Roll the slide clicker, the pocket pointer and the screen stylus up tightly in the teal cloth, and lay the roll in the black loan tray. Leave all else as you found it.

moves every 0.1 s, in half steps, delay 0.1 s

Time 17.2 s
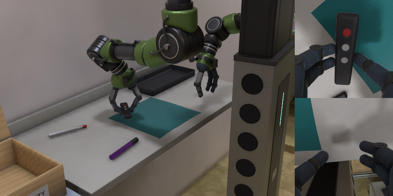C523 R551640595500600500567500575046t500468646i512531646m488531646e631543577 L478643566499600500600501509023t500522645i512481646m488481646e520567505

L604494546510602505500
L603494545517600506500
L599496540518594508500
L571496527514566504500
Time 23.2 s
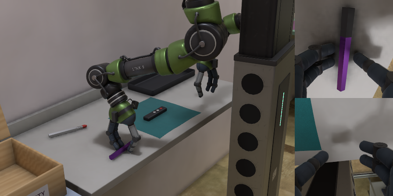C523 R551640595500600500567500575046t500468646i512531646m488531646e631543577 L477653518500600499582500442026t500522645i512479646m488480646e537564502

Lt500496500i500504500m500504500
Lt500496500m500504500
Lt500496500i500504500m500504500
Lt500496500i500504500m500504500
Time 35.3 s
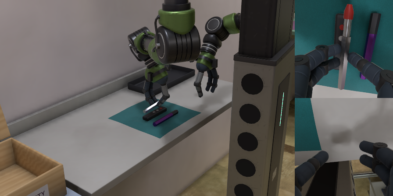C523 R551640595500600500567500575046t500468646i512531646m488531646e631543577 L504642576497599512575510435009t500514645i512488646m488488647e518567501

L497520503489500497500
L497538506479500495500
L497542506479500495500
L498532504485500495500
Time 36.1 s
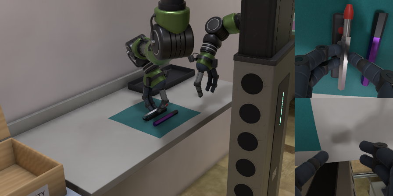C523 R551640595500600500567500575046t500468646i512531646m488531646e631543577 L503649577501600500576500434009t500514645i512488646m488488647e515567511

Lt500502500i500498500m500498500
Lt500503500i500497500m500497500
Lt500503500i500496500m500496500
Lt500502500i500497500
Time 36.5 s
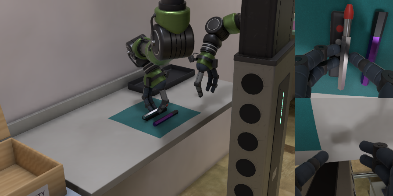C523 R551640595500600500567500575046t500468646i512531646m488531646e631543577 L503649577500600500575500434012t500516645i512486647m488486647e515567510

Lm500497500
hold
Lm500498500
hold
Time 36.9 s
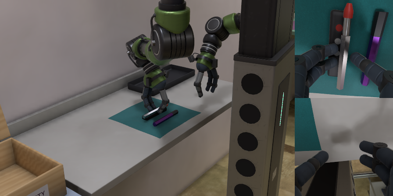C523 R551640595500600500567500575046t500468646i512531646m488531646e631543577 L503649577500600500575500434018t500518645i512483646m488483646e515567510

hold
R492504488t500505500i500496500m500496500 L500492500503500500500m500500501
R484506477 L501484499507500502500
R478510466i500496500m500496500 L501476499510500502500i500499500
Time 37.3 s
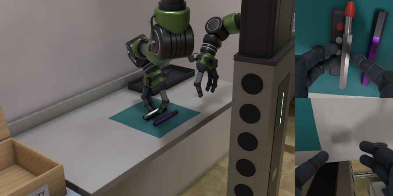C523 R551640595500600500567500574044t500469646i512531646m488531646e632543579 L503649577500600501575500434018t500518645i512483646m488482647e515567510

R474510462t500507498i500495499m500495499 L500474500513500502500m500500499
R474510459t500500499i500498500m500498500 L500474500513500502500t500501500
R468510453t500499500 L500476492508492500500t500507500i500494500m500494499
R458514438500498500500 L504476480500476497500t500509500i500492500m500491500
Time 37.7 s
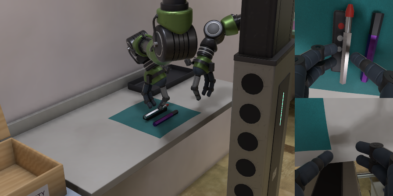C523 R547642589501600500567499575033t500475645i512525646m488525646e634546607 L503645577499600507575505435019t500518645i512482646m488482646e516567505

R450518424 L506478468493460495500t500507500
R456516434499498501500 L508486455487440495500
R475508458 L510498442487426495500m500499500
L512506435490414495500
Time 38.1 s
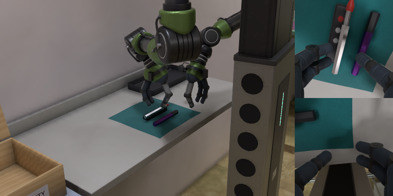C523 R539645579501600500566499575036t500473645i512526646m488526646e621552625 L504641573500600505587503451035t500527645i512475647m488474646e518567500

L515508430494410497500
L516508429497408500500
L516508429500406500500
L515510430500406500500
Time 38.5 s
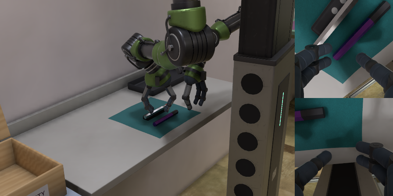C523 R538645577500600500566500575036t500473645i512526646m488526646e619553627 L506643562500600500600500499036t500527645i512474647m488474646e526564488

L513510428500406500500
L513510428500406500500
L515510430500408500500
L511506450500432500500
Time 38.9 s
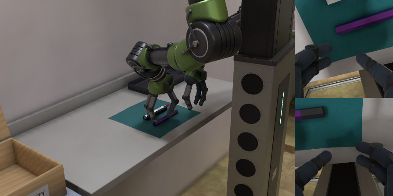C523 R538645577500600500566500575036t500473645i512526646m488526646e619553627 L508644550501600500585499552036t500527645i512474647m488474646e539557475

L507504472501462501500
hold
hold
L497500500
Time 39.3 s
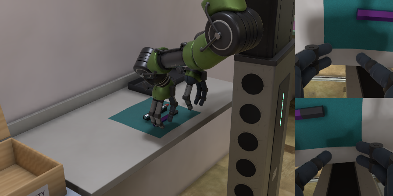C523 R539645577500600500566500575036t500473645i512526646m488526646e619553627 L510645543500600500566499575036t500527645i512474647m488474646e548552471

hold
hold
R499524501 L500524500497500500500
R496548501 L500548500
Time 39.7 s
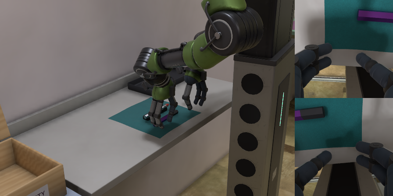C523 R538645577500600500566500575036t500473645i512526646m488526646e619553627 L510645543500600501566499575036t500527645i512474647m488474646e548552471

R494554503 L499554501
R496542501 L499544501
R499524501 L499526501
R500512500
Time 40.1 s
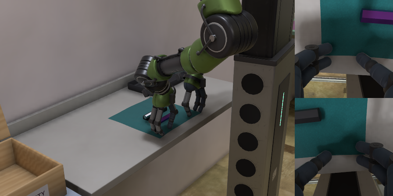C523 R538653577500600500566500575036t500473645i512526646m488526646e616555624 L510653543500600499566500575036t500527645i512474647m488474646e545554473

hold
Li500499501
Ri500501501 Lt500501501
Rt500499501m500501501
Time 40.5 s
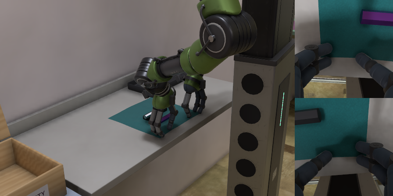C523 R538653577500600500566500575035t500473645i512526646m488526646e616555624 L510653544500600500566500575035t500526645i512474646m488474646e545554473

R501506501 L500506497
Lm500499501
R501506501t500504500i500496500m500495500 Lt500496500i500504500m500504500
Rt500505500
Ri500496500m500495500 Lt500495500i500505500m500505500
Rt500505500i500496500m500495500 Lt500495500i500504500m500504500
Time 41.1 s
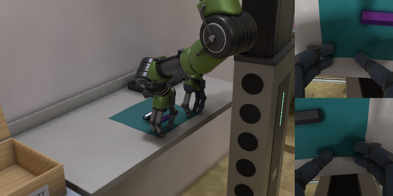C523 R538653577500600499566501575030t500476645i512523646m488522646e616555624 L510653544500600500566500575031t500525645i512477646m488477646e545554473

R503506503501500499500t500499500i500496500m500496500 Lt500500501i500504500m500504500
Rt500499500i500496500m500496500 Lt500501500i500504500m500504500
Ri500496501m500496501 Li500504500m500504500
Rm500496500 Li500504500m500504500
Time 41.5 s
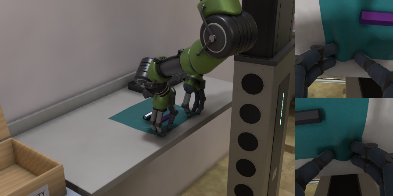C523 R538653577499600499566501575025t500475645i512518646m488517646e616555624 L510653544501600500566499575025t500525645i512482646m488482646e545554473

Ri500496500m500495500 Li500504500m500504500
Ri500495500m500495500 Lm500504500
Rm500496500 Li500504500m500504500
Ri500496500m500496500 Li500503501m500504501
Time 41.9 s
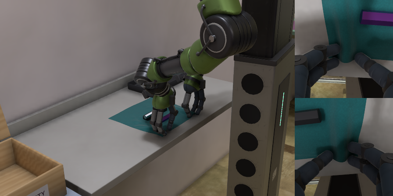C523 R538653577500600499566501575020t500475645i512513646m488512646e616555624 L510653544500600500566500575021t500525645i512486646m488487646e545554473

Ri500496500m500496500 Li500503501m500504501
Ri500496500m500496500 Li500504500m500504500
Ri500496500m500496500 Li500504500m500505500
Ri500496500m500496500 Li500504500m500505500
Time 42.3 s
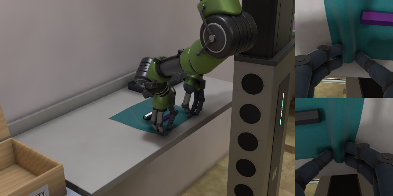C523 R538653577499600499566501575015t500475645i512509646m488507646e616555624 L510653544500600500566500575017t500525645i512491646m488492646e545554473

Ri500496500m500496500 Li500504500
Ri500496500m500496500 Li500504500m500504500
Ri500496500m500496500 Li500504500m500504500
Ri500496500 Li500504500
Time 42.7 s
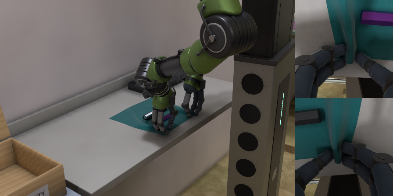C523 R538653577499600499566501575011t500475645i512505646m488503646e616555624 L510653544500600500566500575012t500525645i512495646m488497646e545554473

Rt500503500i500499500 Li500499500m500499500
Rt500511497i500494497m500494497 Lt500492498i500504498m500504498
Rt500518494i500490494m500489494 Lt500485495i500509495m500509495
Rt500519493i500488494m500488494 Lt500480493i500512494m500513493
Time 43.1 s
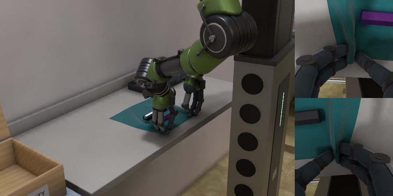C523 R538653577499600499566501575001t500480644i512499645m488497645e616555624 L510653544501600500566499575006t500523645i512499645m488501645e545554473

Lm500510495
Rm500491495 L499500499i500508497m500507497
Rt500513495i500492496
Lt500489496m500506497
Li500508496m500506497
Lt500488496
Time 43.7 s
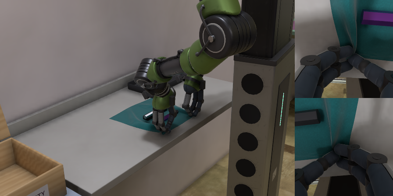C523 R538654577500600500566500575000t500484643i512495643m488495644e616555624 L510654544500600500566500575000t500515642i512504643m488508642e545555473

R501498501 L499498499
R497482506 L493480501i500509496
R492462512 L484460506
R485448519 L478446512t500488495
R480444523 L474442519
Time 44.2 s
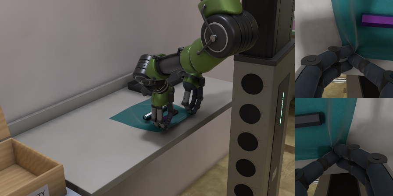C523 R537650578500600500566500575000t500484643i512495643m488495644e617554623 L508650544500600500566500575000t500515643i512504644m488508643e546554473

R473448527499500499500 L469444523499500499500
R467452530496500496500 L465450529496500496500t500487495
R461460535493500490500 L459458535492500491500i500509495
R456468538488500484500 L453466540487500485500
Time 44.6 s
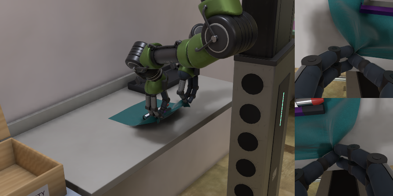C523 R533641583501600498566500575000t500484643i512495643m488495644e622554614 L503641548502600499566500575000t500515643i512504644m488508643e546555476

R451476542483500478500 L447476543481500479500
R448484544477500475500 L444484545476500473500i500510495
R448494547474500472500 L443496547473500470500
R448504547473498468500 L444506548470500467500
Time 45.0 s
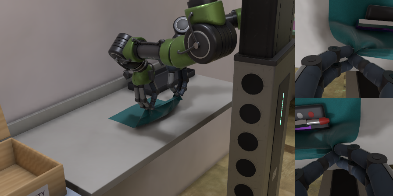C523 R525638589513598488566500575000t500484643i512495643m488495644e613559599 L495637555514598488566500575000t500514643i512504645m488508643e537562487

R451516544472498466500 L445518547469500466500
R454526542471500465500 L448528544468500464500i500510494
R461538538471500465500 L456540538468500464500
R467542532472500466500 L465546529472500469500
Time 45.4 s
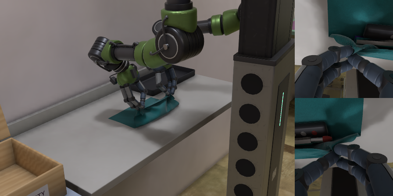C523 R518640595530592474566500575000t500484643i512495643m488495643e592565597 L488639561530592473566500575000t500514643i512504645m488508643e520567505

R481530520480500478500 L479534519480500478500
R492516510489500488500i500493496m500492496
Rt500509497i500500499m500499499 Lt500492497i500502497m500498499
Rt500502500i500513502m500513502 L503500497t500499501i500488501m500484503
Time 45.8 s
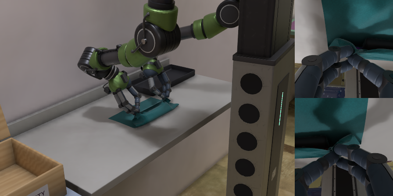C523 R513645599543582462566500575000t500484643i512495643m488495643e576567602 L483645566543582462566500575000t500514643i512504645m488508643e506566518

Rt500496502i500522503m500518502 Lt500505502i500483501m500480503
R501500499t500494503i500522503m500523503 Lt500507502i500478502m500481503
Rt500495502i500514502m500516502 Lt500506502i500485502m500485502
Ri500506501m500508501
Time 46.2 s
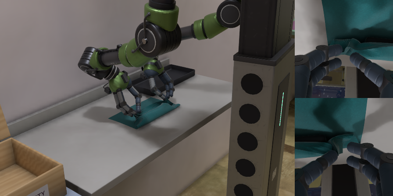C523 R514645599543582462566500575013t500482645i512513646m488511646e575567602 L484645565543582462566500575011t500518645i512489645m488490645e506566518

hold
Li500499500
hold
hold
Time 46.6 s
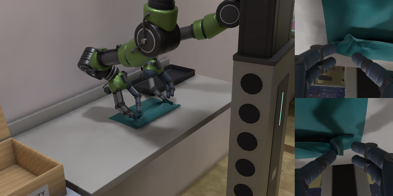C523 R514645599543582462566500575022t500480645i512519647m488519647e575567602 L483645565543582462566500575022t500521646i512481647m488481647e506566519

L501500499
hold
hold
hold
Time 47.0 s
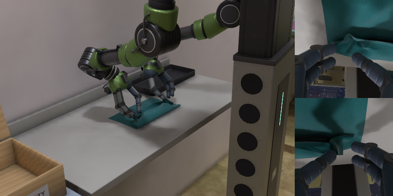C523 R514645599543582462566500575022t500480645i512519647m488519647e575567602 L483645565543582462566500575023t500521646i512481647m488481647e506566519

hold
R503498497 L503498497
hold
hold
hold
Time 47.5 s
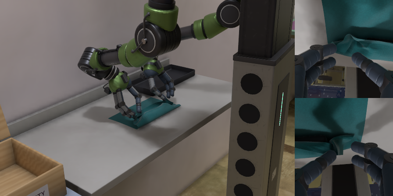C523 R514645599543582462566500575022t500480645i512519647m488519647e575567602 L483645565543582462566500575023t500521646i512481647m488481647e506566518

R511484485511500512500 L519484491511500512500
R520472468522500524500 L535472482522500524500
R532476452530500533500 L554474473530500533500
R537490442532500536500 L562490470532500536500
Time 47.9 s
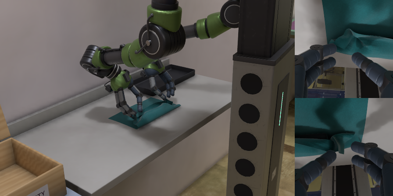C523 R514644597539586466566500575022t500480645i512519647m488519647e581567600 L485644564539586466566500575023t500521646i512481647m488481647e511567513

R525510447531500537500 L556510481532500536500
R507524464531500537500 L536522497532500536500
R485518492531500537500 L505516514532500536500
R470504514529500535500 L482504525529500535500
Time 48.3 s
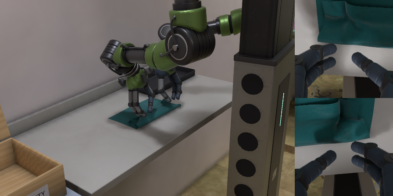C523 R519644589520597484566499575022t500480645i512519647m488519647e600564599 L494644561519597483566500575023t500521646i512481647m488481647e526566497

R463496528524500529500 L469498531524500529500
R465500529517500522500 L463502531519500521500
R470510533 L463510528
R474522534 L464522522
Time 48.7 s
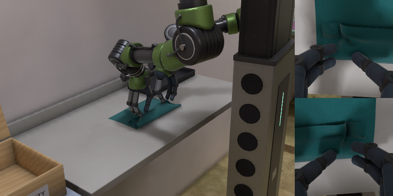C523 R513645593502600498566500575022t500480645i512519647m488519647e605562601 L490645566502600497566501575023t500521646i512481647m488481647e530564492

R478530536 L464530517
R480532537t500496500i500504500m500504500 L461532514t500504500i500496500m500496500
R464514544t500493500i500507500m500507500 L448512526t500507500i500493500m500493500
R441490554 L430490542t500506500
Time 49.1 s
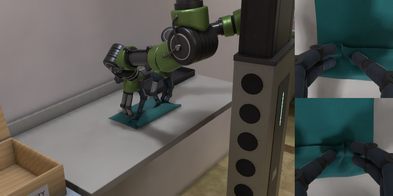C523 R509649598500600500566500575022t500480645i512519647m488519647e600564599 L484649569500600500566500575023t500521646i512481647m488481647e527566497

R423472561m500504500 L420472554
R419466563 L418468556
R441474545 L440474541
R469486525
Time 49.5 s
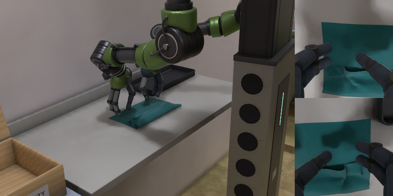C523 R498647608500600500566500575035t500473645i512526647m488525647e589566599 L471647578500600500566500575036t500527646i512474647m488474647e518567506

hold
hold
hold
hold
